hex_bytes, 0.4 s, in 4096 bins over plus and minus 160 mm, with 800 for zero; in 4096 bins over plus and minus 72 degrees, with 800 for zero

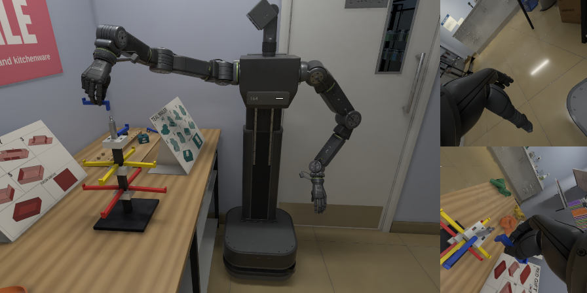R -365 180 783, -25 97 5, -5 4 -100, 7, tips 14 28 105, 18 48 105, 4 48 105, -8 34 55, -18 33 50. L 480 835 1144, 0 100 0, 9 0 100, 81, tips 13 10 103, 18 -89 104, 3 -90 105, -11 -90 102, -24 -88 86. Base. Camera 1386, -1 39 92, 100 2 0

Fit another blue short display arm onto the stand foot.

8208B5A3D7FB7FB802FFF800800800800800800800800800800800800800800800800800800800800800000800800800800800800800800800800800800800800800800800800
